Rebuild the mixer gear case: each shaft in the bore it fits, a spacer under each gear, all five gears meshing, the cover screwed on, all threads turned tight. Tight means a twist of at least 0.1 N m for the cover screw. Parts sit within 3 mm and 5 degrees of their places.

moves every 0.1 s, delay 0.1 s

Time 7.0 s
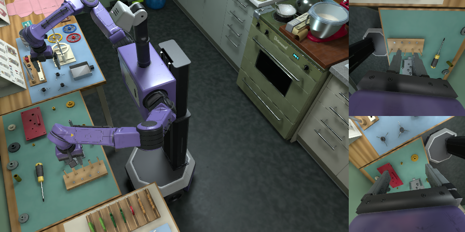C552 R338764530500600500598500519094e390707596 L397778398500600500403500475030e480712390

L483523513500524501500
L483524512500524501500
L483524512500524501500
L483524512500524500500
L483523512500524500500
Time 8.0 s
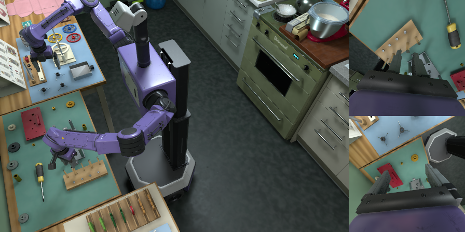C552 R338764531500600500598500519094e390707596 L384799408501600500408501540030e462722390

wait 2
L500500500
L500500500
hold
L500502500
L500506500
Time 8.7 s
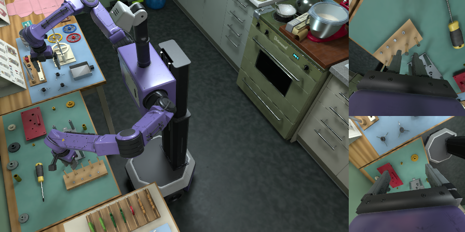C552 R338764530500600500598500519094e390707596 L383801408500600500408500540030e462723389

L500512500
L500518500e497510497
L500520500
L500519500
L500513500
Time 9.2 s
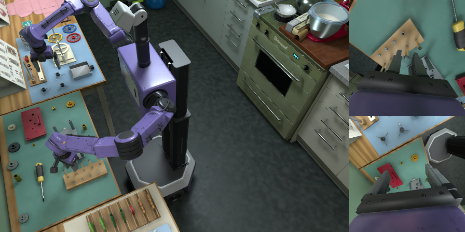C552 R338764531500600500598500519094e390707596 L383807408500600500408500540030e461725389

hold
hold
hold
L500500500500500500470
hold
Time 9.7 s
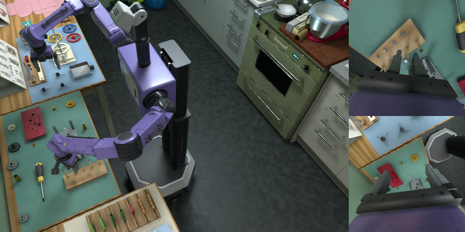C552 R338764531500600500598500519094e390707596 L383810408500600500408500540027e460727389

hold
hold
L500498500
L500491500
L500480501
L498467506500499500500
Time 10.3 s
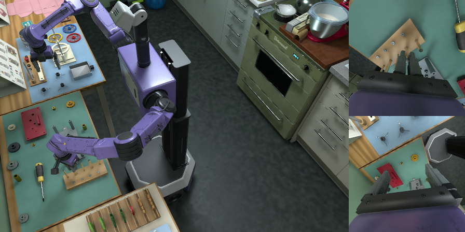C552 R338764530500600500598500519094e390707596 L383808408500600500408500540012e460726389

L495460515500498500500
L488467532500495500500e488482515
R500500501 L482480547500492500500e476485521
L477492559500490500500e466488528
L474497565500488500500e462489533
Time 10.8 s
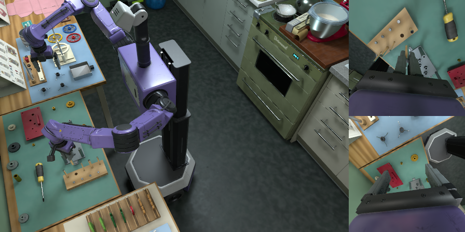C552 R338764530500600500598500519094e390707596 L379796419500600500406500534012e458720393

L474499567501488500500
L474499568501488500500
L475500567501488500500
L475500566500489501500
L476502562500489501500e468502544
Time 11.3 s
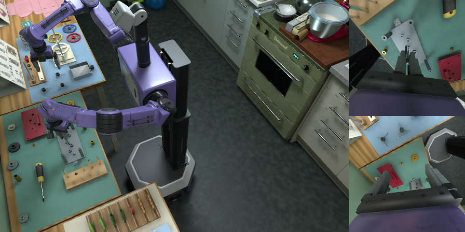C552 R338764531500600500598500519094e390707596 L369796447501600500402501518012e441716409

L478505556500491501500
L485509540501493501500
L491511523
hold
L499504501500499500500
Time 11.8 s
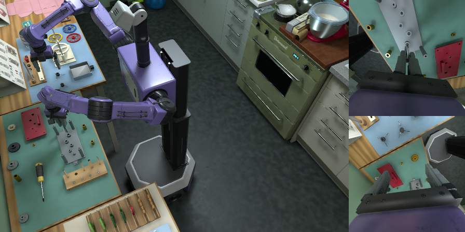C552 R338764531500600500598500519094e390707596 L361799465500600500400500507012e431717424

hold
hold
hold
L500506500
L500513500
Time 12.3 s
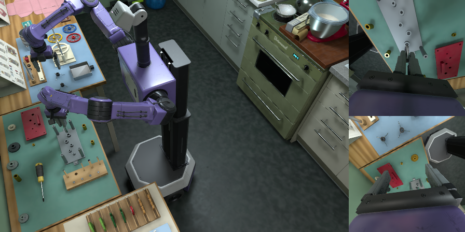C552 R338764531500600500598500519094e390707596 L361799465500600500400500506012e430718425

L500517500
L500517500
L500513500
L501510500
hold
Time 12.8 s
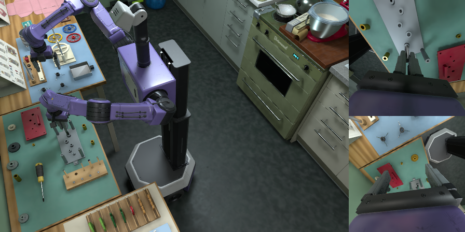C552 R338764531500600500598500519094e390707596 L361806465501600500400501506012e429720426

L500502500
hold
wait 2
L500502500
L500504500
L501506500
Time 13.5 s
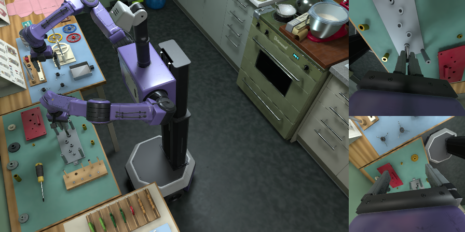C552 R338764531500600500598500519094e390707596 L361807465500600500400500506012e428721426

L501505500
L501504500
hold
hold
L500500500
